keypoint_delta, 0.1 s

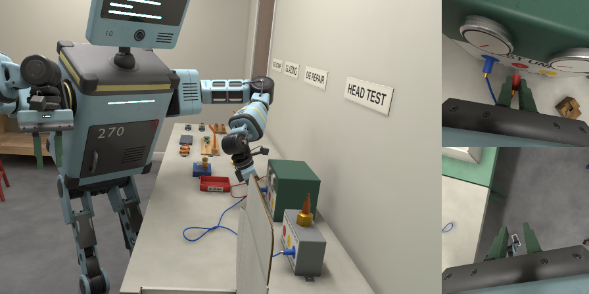R -373 298 790, 13 97 -22, -86 0 -51, 28. L 177 509 1193, 50 87 4, 7 1 -100, 13. Base. Camera 1367, 2 28 96, 100 -8 0

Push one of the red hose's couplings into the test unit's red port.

R500500500 L506500498499500512501500485
